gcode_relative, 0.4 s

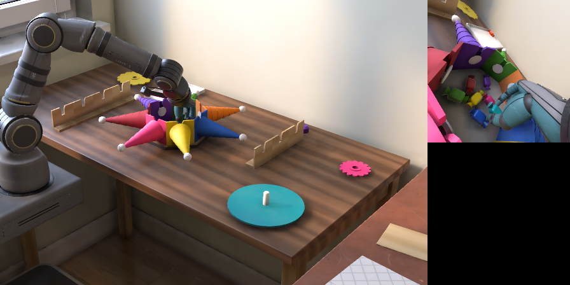R 428 -241 32, -6 -2 -100, 98 19 -6, 8, tips 12 25 104, 13 54 104, 5 37 53. Base. Camera -764 -1356 844, 68 57 -46, 65 -76 1

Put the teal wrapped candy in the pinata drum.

G91 G1 X0.0 Y0.0 Z0.0 A0.0 B0.0 C0.0 S13.5
M100 (thumb) -0.1 -1.4 1.0
M100 (index) -0.8 5.0 0.4
